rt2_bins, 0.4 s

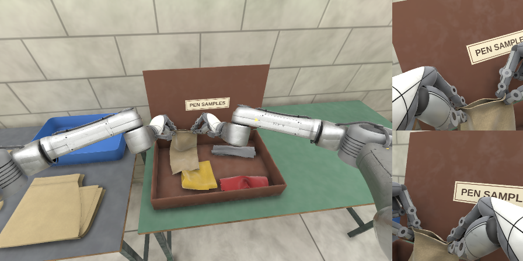R 704 -73 975, 30 58 -75, 93 0 37, 0, tips 17 40 135, 26 53 135, 7 53 135, -11 47 60. L 704 27 975, 33 -41 -85, -93 1 -37, 0, tips 17 -42 135, 27 -54 136, 4 -52 135, -11 -47 60. Base. Camera 136 -10 1511, 72 -9 -69, -12 -99 0

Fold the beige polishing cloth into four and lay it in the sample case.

0 128 128 127 128 128 128 255 128 128 128 128 128 128 128 128 128 128 128 128 128 128 128 128 126 129 255 128 128 128 128 128 128 128 128 128 128 128 128 128 128 128
